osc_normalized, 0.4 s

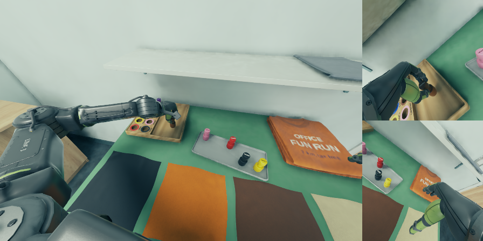R 342 -359 224, 0 0 -100, 100 0 0, 96, tips 15 -12 123, 21 106 124, 4 106 125, -13 107 122, -28 104 102. L 535 215 100, 25 -3 -97, -96 8 -25, 19, tips 15 -27 124, 24 -60 126, 6 -63 125, -10 -43 56, -22 -41 51. Base. Head 18 42. Camera 100 26 510, 71 23 -67, 31 -95 0

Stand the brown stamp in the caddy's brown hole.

[0.000, 0.002, 0.001, 0.000, 0.000, 0.000, -1.00, 0.000, 0.000, 0.000, 0.000, 0.000, 0.000, 0.000, 0.000, 0.000, 0.000, 0.000, 0.000, 0.000, 0.000, 0.000, 0.162, 0.410, -0.009, -0.003, 0.004, 0.167, 0.90, 0.006, -0.005, -0.002, 0.000, 0.000, 0.000, 0.000, 0.000, 0.000, 0.000, 0.000, 0.000, 0.000, 0.000, 0.000, 0.000, 0.000, 0.000, 0.000, 0.000]
